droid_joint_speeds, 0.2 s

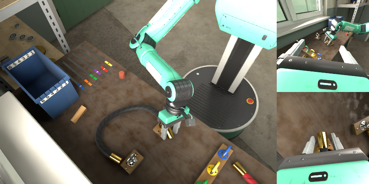R joints 54 18 -57 96 -138 92 -14, 650 -30 44, 35 14 -93, 90 -33 30, 50. L joints 4 44 20 132 -81 61 -38, 483 276 275, 56 -81 -17, -82 -53 -20, 110. Torso joints 540. Camera 927 88 805, -39 -37 -84, -62 78 -6

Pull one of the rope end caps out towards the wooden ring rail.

[-0.01, 0.00, -0.01, -0.01, -0.01, -0.02, 0.00, 0.54, 0.00, 0.00, 0.00, 0.00, 0.00, 0.00, 0.00, 0.00, 0.000]
